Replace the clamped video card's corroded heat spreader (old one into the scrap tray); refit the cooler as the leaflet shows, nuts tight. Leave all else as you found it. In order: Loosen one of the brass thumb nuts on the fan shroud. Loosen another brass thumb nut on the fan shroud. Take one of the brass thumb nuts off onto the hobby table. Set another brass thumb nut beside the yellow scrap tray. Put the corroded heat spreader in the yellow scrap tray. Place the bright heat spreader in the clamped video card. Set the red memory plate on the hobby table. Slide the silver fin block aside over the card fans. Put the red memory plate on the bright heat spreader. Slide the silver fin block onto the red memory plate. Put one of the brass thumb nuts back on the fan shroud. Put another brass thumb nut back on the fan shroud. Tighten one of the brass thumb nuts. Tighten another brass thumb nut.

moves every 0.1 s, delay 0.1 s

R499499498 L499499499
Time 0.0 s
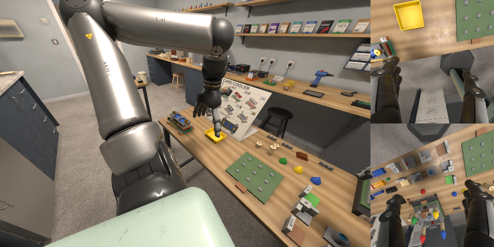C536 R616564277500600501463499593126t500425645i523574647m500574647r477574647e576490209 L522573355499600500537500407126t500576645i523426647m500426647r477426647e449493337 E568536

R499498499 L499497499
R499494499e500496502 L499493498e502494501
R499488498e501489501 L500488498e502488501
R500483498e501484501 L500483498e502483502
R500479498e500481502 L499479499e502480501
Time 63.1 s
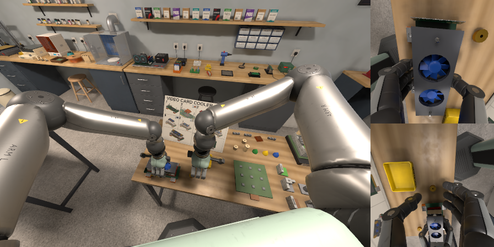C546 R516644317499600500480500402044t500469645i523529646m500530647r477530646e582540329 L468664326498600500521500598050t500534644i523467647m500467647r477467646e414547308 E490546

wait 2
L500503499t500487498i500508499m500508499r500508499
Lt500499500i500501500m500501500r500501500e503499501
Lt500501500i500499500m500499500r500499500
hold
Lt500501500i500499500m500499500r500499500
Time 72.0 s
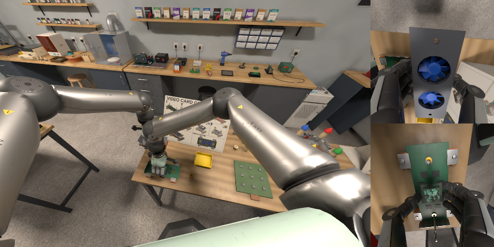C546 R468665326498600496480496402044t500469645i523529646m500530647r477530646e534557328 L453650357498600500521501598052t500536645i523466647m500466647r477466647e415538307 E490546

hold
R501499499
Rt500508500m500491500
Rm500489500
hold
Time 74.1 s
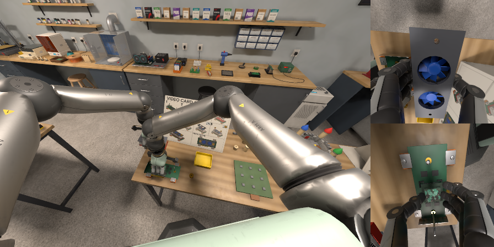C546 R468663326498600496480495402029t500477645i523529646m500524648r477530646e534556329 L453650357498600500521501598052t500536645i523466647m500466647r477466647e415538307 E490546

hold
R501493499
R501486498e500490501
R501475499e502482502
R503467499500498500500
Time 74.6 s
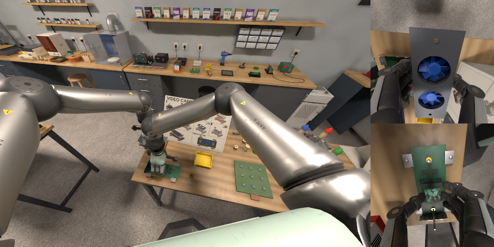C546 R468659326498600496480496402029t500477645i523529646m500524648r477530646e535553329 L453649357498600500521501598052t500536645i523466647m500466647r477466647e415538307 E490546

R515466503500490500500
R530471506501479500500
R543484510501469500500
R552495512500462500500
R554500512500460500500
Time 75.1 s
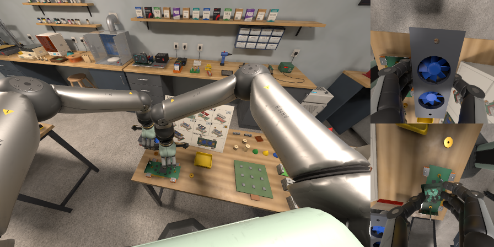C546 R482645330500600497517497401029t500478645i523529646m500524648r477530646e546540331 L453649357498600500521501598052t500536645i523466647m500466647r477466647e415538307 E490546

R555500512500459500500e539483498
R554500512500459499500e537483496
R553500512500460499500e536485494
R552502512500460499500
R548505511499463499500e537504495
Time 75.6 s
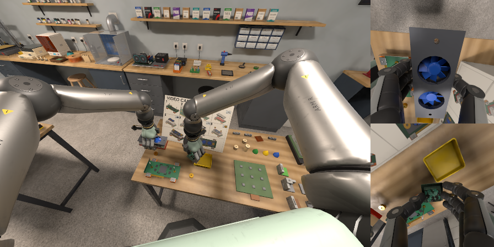C546 R512646337502600498581497441029t500478645i523529646m500524648r477530646e568531329 L453649357498600500521501598052t500536645i523466647m500466647r477466647e415538307 E490546

R537514508499472499500e530517498
R524524504500482499500e520525500
R511522502500491500500e511524501
R503514500500497500500e503518502
R500505499e499510502
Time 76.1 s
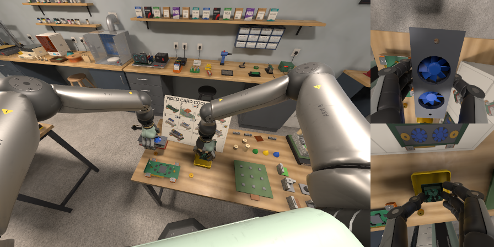C546 R526656341503600498597497475029t500478645i523529646m500524648r477530646e582541328 L453649357498600500521501598052t500536645i523466647m500466647r477466647e415538306 E490546

hold
R499499499501500500500
hold
hold
hold
hold
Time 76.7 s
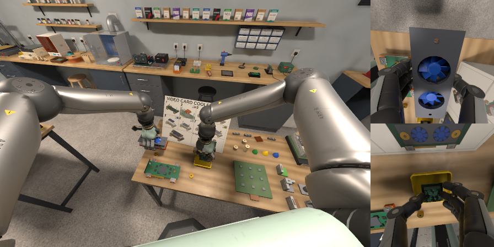C546 R526658341504600499597496475029t500478645i523529646m500524648r477530646e583543328 L453650357498600500521501598052t500536645i523466647m500466647r477466647e415539307 E490546

hold
R499498498
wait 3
R500504499
R500510498
R499513498e500516501
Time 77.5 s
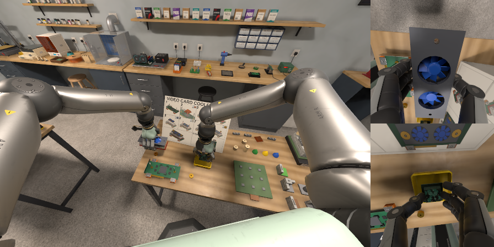C546 R526658341504600499597496475029t500478645i523529646m500524648r477530646e582543328 L453650357498600500521501598052t500536645i523466647m500466647r477466647e415539307 E490546

R499512498e501520501
R500512498
R500511499
R501512498
R499508499
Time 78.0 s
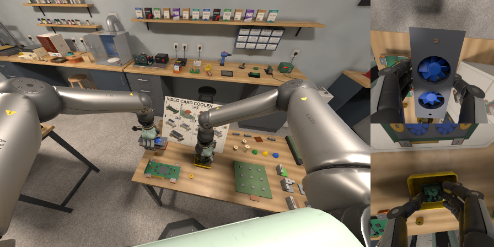C546 R526667341504600499597496475029t500478645i523529646m500524648r477530646e582552329 L453651357498600500521501598052t500536645i523466647m500466647r477466647e415539307 E490546

R499504499
R500502499
hold
hold
hold
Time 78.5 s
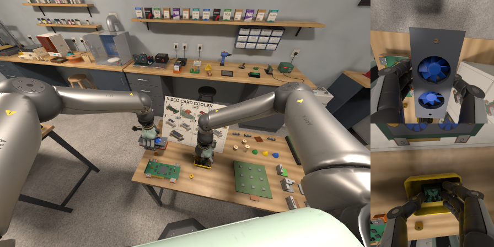C546 R526669341504600499597496475029t500478645i523529646m500524648r477530646e581553329 L453651357498600500521501598052t500536645i523466647m500466647r477466647e415539307 E490546

R500499499t500499500m500497499
Rt500499500m500499500
Rm500501500r500501500
Ri500501500m500501500
R500496498t500500499i500502500m500501500r500502500
R500492498t500499500i500503500m500501500r500502500
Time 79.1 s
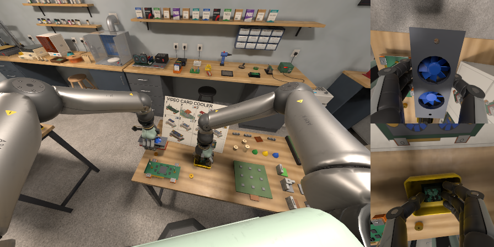C546 R526669341504600499597496475033t500476645i523530646m500526648r477530646e581553329 L453651357498600500521501598052t500536645i523466647m500466647r477466647e415539307 E490546

R500486499i500501500r500501500
R500480499t500496500m500502499
R500471499i500498500r500499500
R503466499m500500499r500498500
R515467500500505500500i500497500r500497500
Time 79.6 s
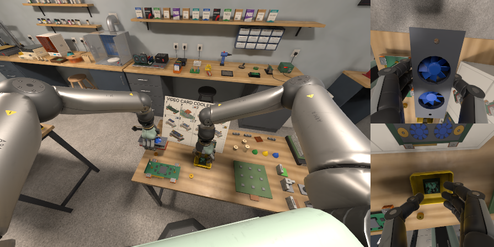C546 R526656341503600500597497475037t500472645i523530646m500527647r477531646e585545327 L453651357498600500521501598052t500536645i523466647m500466647r477466647e415539307 E490546

R531471502500510500500i500497500r500497500
R544482505500513500500i500497500r500497500
R551493506500515501500e539496479
R553499506500516500500r500498500
R552498506500516500500
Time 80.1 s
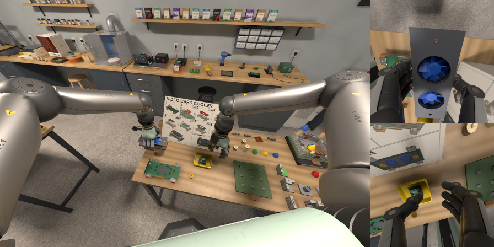C546 R549648344502600499588497452038t500472645i523527646m500527647r477527646e606541317 L453651357498600500521501598052t500536645i523466647m500466647r477466647e415539307 E490546

R551498506500516500500
R551498507500516500500
R552498509500517500500
R551498512500517500500
R549498517500516499500e512501487
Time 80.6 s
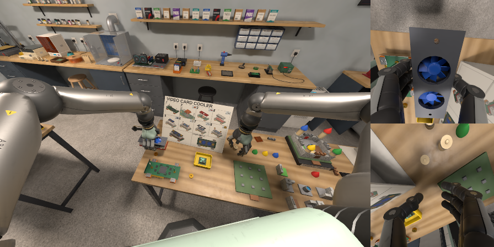C546 R578648349501600498569498428038t500472645i523527646m500527647r477526646e623544302 L453651358498600500521501598052t500536645i523466647m500466647r477466647e415539307 E490546

R548498521500516499500e506499493
R544497526500516499500
R543497529500517499500
R542498531500516500500 L499498499
R541498531501516500500
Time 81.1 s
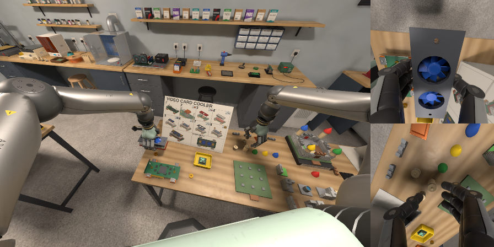C546 R601647363500600497546497411038t500472645i523527646m500527647r477526646e624544301 L452650358498600500521501598052t500536645i523466647m500466647r477466647e415539307 E490546

R541497531501516499500
R541497531500515499500
R539502529500515499500
R535507527500514499500e459517534
R525516519501510499500e463525528
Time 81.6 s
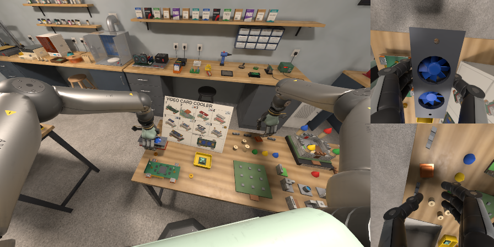C546 R625649381499600496516496401038t500472645i523527646m500527647r477526646e609549315 L452650358498600500521501598052t500536645i523466647m500466647r477466647e414539307 E490546

R512523511e470535519
R504523501501502499500e479531511
R500516498e486521507
R499506497
hold
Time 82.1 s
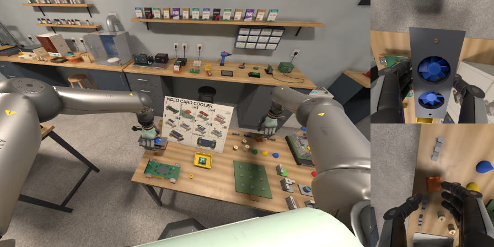C546 R629659384500600497511497401038t500472645i523527646m500527647r477526646e601560320 L452651357498600500521501598052t500536645i523466647m500466647r477466647e414539307 E490546

hold
hold
hold
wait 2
R498498496
hold
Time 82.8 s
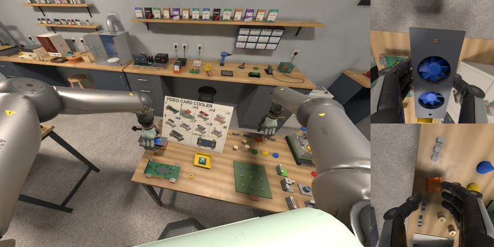C546 R629659384500600497511497401038t500472645i523527646m500527647r477526646e601560319 L452651357498600500521501598052t500536645i523466647m500466647r477466647e415539307 E490546

hold
hold
R499503496t500497500i500503500m500503499r500503500
R499509494r500504500
R499512494500501500500t500497500
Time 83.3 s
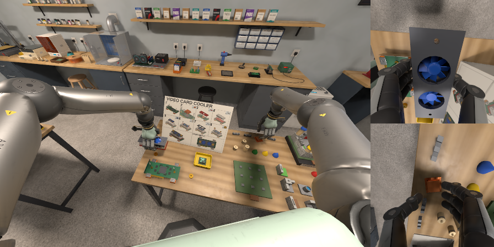C546 R629661383500600497512497401041t500470645i523529646m500529647r477528646e602562319 L452651357498600500521501598052t500536645i523466647m500466647r477466647e415539307 E490546

R500512494
R499512495
R499512495
R499510496
R498507497
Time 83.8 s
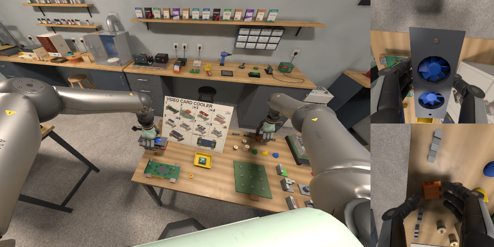C546 R629668382500600497510497401043t500469645i523530646m500530646r477530646e600566319 L452651357498600500521501598052t500536645i523466647m500466647r477466647e415539307 E490546

R498504497
R499502497
hold
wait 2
Rt500499500
Rt500507500m500488500
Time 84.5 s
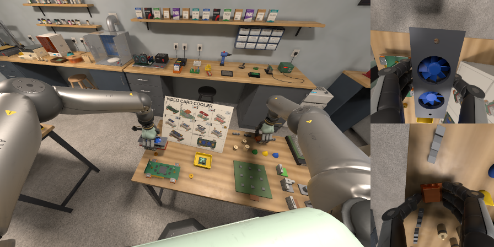C546 R629670383500600497511497401043t500469645i523530646m500530646r477530646e598569320 L452651357498600500521501598052t500536645i523466647m500466647r477466647e415539307 E490546

Rt500516499
hold
Rm500492500
Rt500509499m500486498
Rm500484497
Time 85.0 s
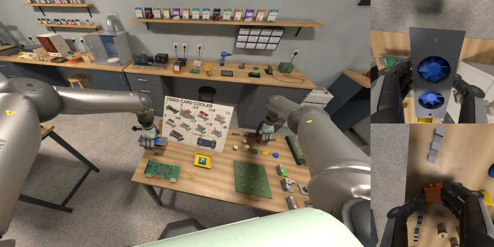C546 R629670383500600497511497401030t500477646i523530646m500524648r477530646e598569320 L453651357498600500521501598052t500536645i523466647m500466647r477466647e415539307 E490546

hold
hold
Rt500509498
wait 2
R499498497
R499496497
R499493497
R498491497
R498492497
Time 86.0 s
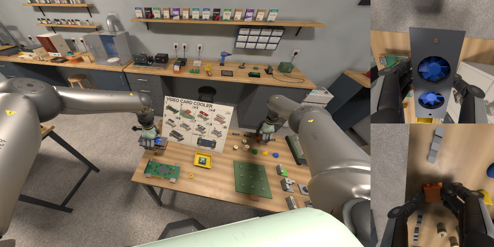C546 R629669382500600497511497401029t500477646i523530646m500524649r477530646e600567319 L452651357498600500521501598052t500536645i523466647m500466647r477466647e414539307 E490546

hold
hold
hold
R499493497
R499485497
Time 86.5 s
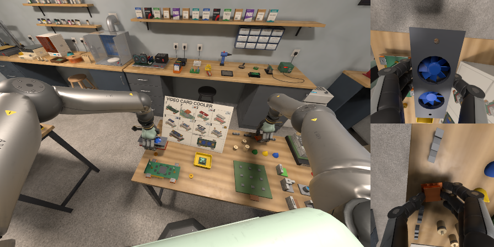C546 R629667382500600497511497401029t500477646i523530646m500524649r477530646e600566319 L452651357498600500521501598052t500536645i523466647m500466647r477466647e414539307 E490546

R499474496
R498465495
R492459493
R483459488500501500500
R470472480499502500500
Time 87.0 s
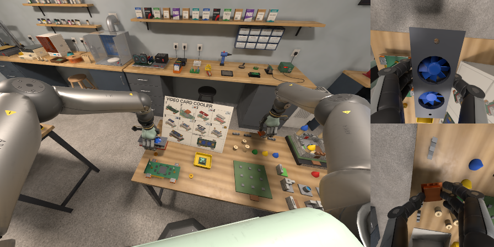C546 R626650380500600497510497401029t500477646i523530646m500524649r477530646e612551313 L452651357498600500521501598052t500536645i523466647m500466647r477466647e414539307 E490546

R458487474499503500500
R452495472500503500500
R451498472500502501500
R451499472499502501500
R451499472499503501500
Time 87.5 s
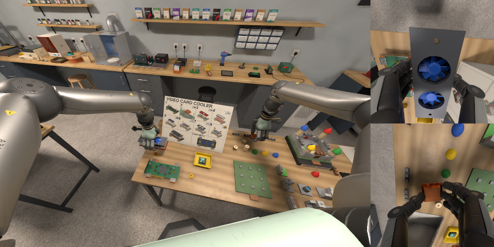C546 R601646367500600497505497400029t500477646i523530646m500524649r477530646e622548303 L452651358498600500521501598052t500536645i523466647m500466647r477466647e414539307 E490546

R451498472499503501500
R452498471500503500500e497499503 Le503501501
R453498473500503500500e493498507
R451499472e491500510
R452499473499502501500e486494514
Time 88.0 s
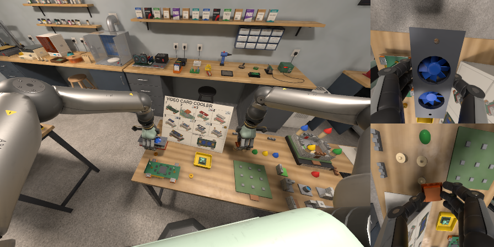C546 R575646352500600497500497400029t500477646i523530646m500524649r477530646e622548304 L452650358498600500521501598052t500536645i523466647m500466647r477466647e415539307 E490546

R452498473499503501500e484494516
R451498475500503500500e481496519
R451499477500503500500
R448498481500503500500
R447498484500503500500
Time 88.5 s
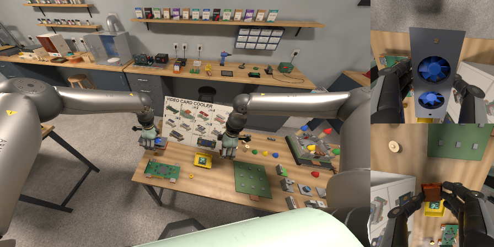C546 R551646341499600496495496400029t500477646i523530646m500524649r477530646e614547312 L453651358498600500521501598052t500536645i523466647m500466647r477466647e415539307 E490546

R446499487499503500500
R446499489499503501500e455495525
R446498489500502501500e450488523
R448498490501502500500
R447498490500503500500
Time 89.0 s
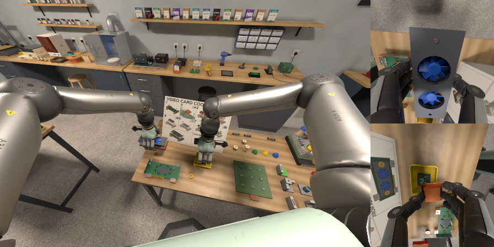C546 R519646334499600496489496401029t500477646i523530646m500524649r477530646e586545327 L453651358498600500521501598052t500536645i523466647m500466647r477466647e415539307 E490546

R446499490500503501500
R447498491500503501500e448501509
R447499490500503500500e443492506
R446498490500502500500e442493502
R446498491501502500500e448500500
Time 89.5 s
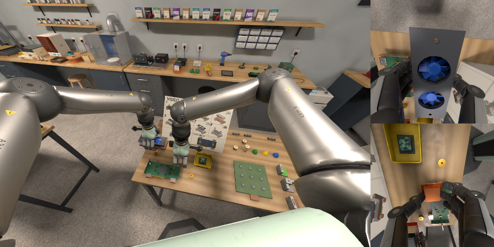C546 R490646329499600495484495401029t500477646i523530646m500524649r477530646e557543332 L453650357498600500521501598052t500536645i523466647m500466647r477466647e415539307 E490546

R447500491501503501500e449506496
R451504491500503501500
R467516493
R483527496
R494532498
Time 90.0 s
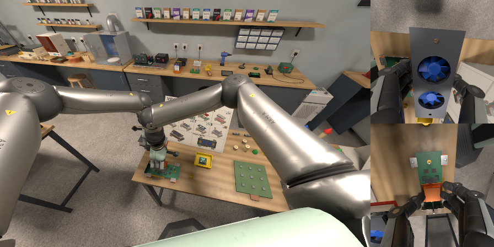C546 R469651326499600495480495402029t500477646i523530646m500524649r477530646e538547330 L453651358498600500521501598052t500536645i523466647m500466647r477466647e416539307 E490546

R499530499
R502522500
R501513499
R501506499
hold
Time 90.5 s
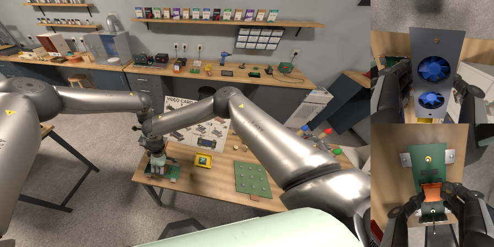C546 R468663326498600495480495402029t500477646i523530646m500524649r477530646e534557329 L453651357498600500521501598052t500536645i523466647m500466647r477466647e415539307 E490546

hold
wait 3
R502499500
R503499501
hold
R501499499
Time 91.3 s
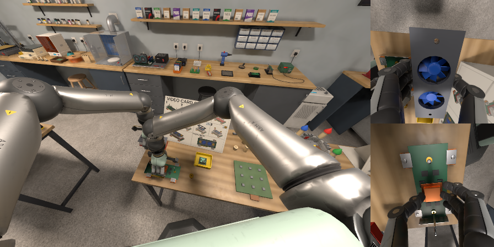C546 R468664326498600495480495402029t500477646i523530646m500524649r477530646e535557329 L453651357498600500521501598052t500536645i523466647m500466647r477466647e415539307 E490546

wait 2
R501500499
R501501499
R501502499500501500500
R500502499
R500502499
R501502499
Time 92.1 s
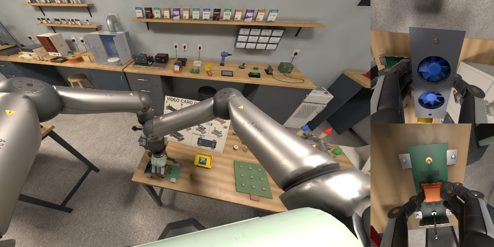C546 R468665326498600495480495402029t500477646i523530646m500524649r477530646e534558329 L453651357498600500521501598052t500536645i523466647m500466647r477466647e415539307 E490546

hold
R501502499
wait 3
R501502500
R502502500
hold
hold
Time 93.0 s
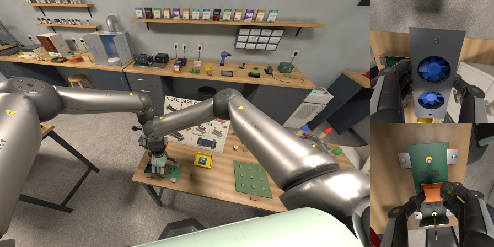C546 R468665327498600495480495402029t500477646i523530646m500524649r477530646e534558329 L453651358498600500521501598052t500536645i523466647m500466647r477466647e415539307 E490546

R502502500501499500500
hold
R502502501
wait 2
Rt500506499m500488497
Rt500502499m500496499
Rt500499500m500501500
Ri500501500r500501500
R502496499t500499500i500502500m500501500r500502500
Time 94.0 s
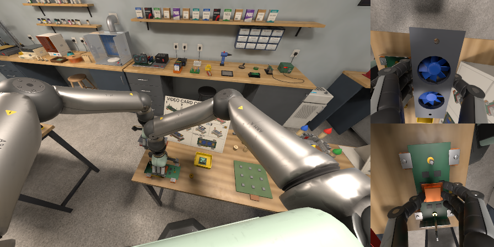C546 R468666327498600496480495402031t500477646i523530646m500526649r477530646e535558329 L453651358498600500521501598052t500536645i523466647m500466647r477466647e415539307 E490546

R502492499t500498500
R501483499t500496500i500504500m500503500r500504500
R501474499t500492499i500507500m500506499r500507500
R503464498t500492499i500506500m500506498r500506500e504476502 Le503501501
R507459497t500495499i500503500m500503498r500503500
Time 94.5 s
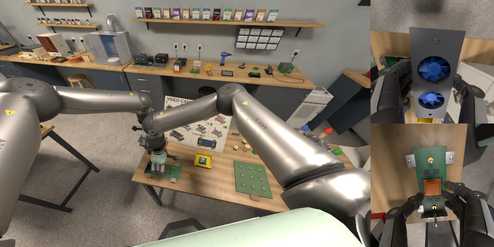C546 R469655327498600496480495402042t500470646i523536646m500530648r477536646e537551329 L453651357498600500521501598052t500536645i523466647m500466647r477466647e415539307 E490546

R525468494501500499500i500499500r500500501 L502498496
R543483490m500499499r500498500 L503498494
R553492488501500500500i500497500r500497500 L506497490
R556496487501500500500i500497500r500497500 L508497486
R557498486501501499500i500497500r500497500e548495499 L510497480
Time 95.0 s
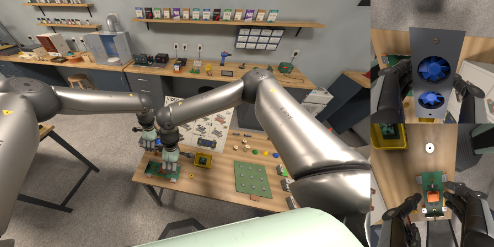C546 R491645322498600498480498402045t500468645i523534646m500530647r477535647e558544332 L455651354498600500521501598052t500536645i523466647m500466647r477466647e414538306 E490546

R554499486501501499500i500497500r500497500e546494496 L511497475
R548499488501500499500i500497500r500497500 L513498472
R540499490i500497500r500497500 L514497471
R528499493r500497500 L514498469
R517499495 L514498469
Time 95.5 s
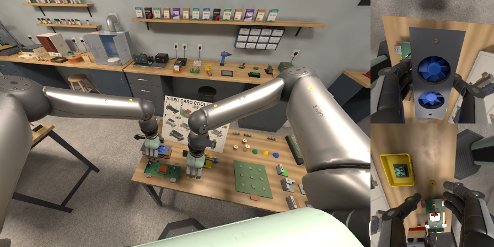C546 R514645317499600500480499402044t500468645i523531647m500530647r477531647e579542329 L461650339497600500521500598052t500536645i523466647m500466647r477466647e411537305 E490546

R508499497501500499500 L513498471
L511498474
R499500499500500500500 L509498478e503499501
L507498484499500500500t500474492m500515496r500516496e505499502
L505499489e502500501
